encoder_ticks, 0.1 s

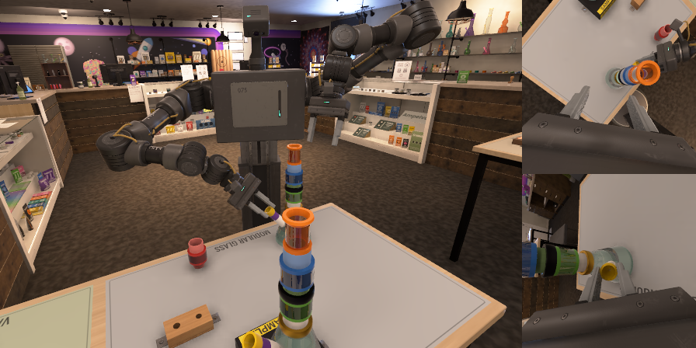R joints 68 35 -91 119 -33 -19 -53, 445 -1 128, 16 75 -64, 52 -62 -60, 28. L joints 130 38 -104 139 -63 11 -23, 420 170 342, 26 -22 -94, -62 -79 2, 68. Torso joints 763. Base. Camera 1200 -54 561, -92 4 -38, 6 100 -3
2824,2441,1015,3406,1668,1835,1446,28,3528,2475,867,3626,1327,2175,1787,68,763,0,0,2048

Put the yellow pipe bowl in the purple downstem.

2824,2441,1016,3405,1668,1835,1446,45,3528,2475,868,3626,1327,2175,1787,68,763,0,0,2048
